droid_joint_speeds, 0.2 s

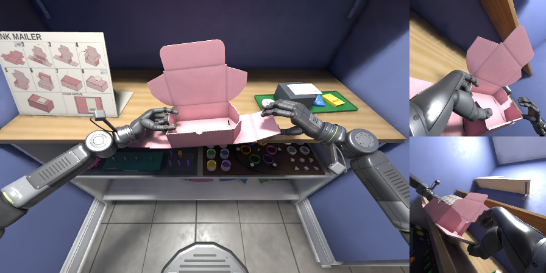R joints 23 54 -9 107 137 -40 -77, 506 -208 934, 49 70 -52, 20 49 85, 54, tips 15 12 124, 21 81 125, 4 81 125, -12 81 122, -27 83 109. L joints 47 57 -49 108 128 -13 22, 529 108 919, 0 -100 -9, -100 0 -2, 42, tips 24 -8 125, 19 -85 126, 6 -44 73, -9 -41 65, -22 -40 58. Torso joints 188. Base. Head 0 40. Camera 152 0 1267, 66 0 -75, 0 -100 0

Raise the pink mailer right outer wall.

[0.71, 0.19, -0.55, 0.00, -0.17, 0.06, 0.45, 0.44, 0.000, 0.000, 0.000, 0.000, 0.000, 0.000, 0.000, 0.000, 0.000, 0.000, 0.000, 0.000, 0.000, 0.000, 0.000, -0.01, -0.01, 0.01, -0.01, 0.00, 0.00, -0.01, 0.54, 0.000, 0.000, 0.000, 0.000, 0.000, 0.000, 0.000, 0.000, 0.000, 0.000, 0.000, 0.000, 0.000, 0.000, 0.000, 0.003, 0.000, 0.000, 0.00, 0.00, 0.00]
